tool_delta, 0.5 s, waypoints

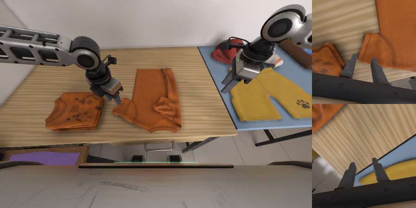R 276 314 280, -6 100 -1, 38 3 93, 40. L -177 365 249, -1 100 0, 89 1 -47, 35. Base. Head 0 58. Camera 1232, 0 85 53, 100 0 0

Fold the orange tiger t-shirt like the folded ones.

R450455499497493465500 L509508530500500499500 B500500500 E500500
